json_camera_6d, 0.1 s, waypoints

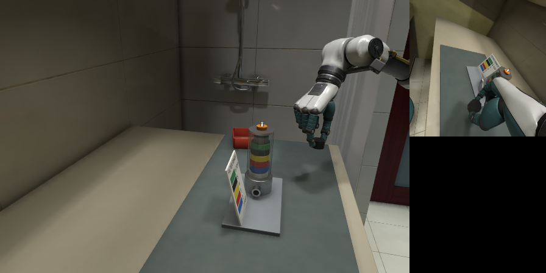R 275 9 731, 7 96 28, -82 21 -53, 14, tips 15 25 124, 15 66 125, 6 44 66, -9 40 59, -21 40 53. Base. Camera 410, -1 -93 -37
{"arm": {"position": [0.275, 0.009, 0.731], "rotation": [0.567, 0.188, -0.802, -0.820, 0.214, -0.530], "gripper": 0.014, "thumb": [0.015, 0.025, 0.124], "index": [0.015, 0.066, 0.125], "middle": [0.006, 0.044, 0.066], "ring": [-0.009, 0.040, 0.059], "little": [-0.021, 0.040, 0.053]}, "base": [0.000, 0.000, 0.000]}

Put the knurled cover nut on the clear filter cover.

{"arm": {"position": [0.243, -0.029, 0.709], "rotation": [0.656, 0.161, -0.738, -0.750, 0.246, -0.613], "gripper": 0.000, "thumb": [0.016, 0.037, 0.121], "index": [0.017, 0.054, 0.122], "middle": [0.006, 0.044, 0.063], "ring": [-0.009, 0.041, 0.057], "little": [-0.021, 0.041, 0.051]}, "base": [0.000, 0.000, 0.001]}
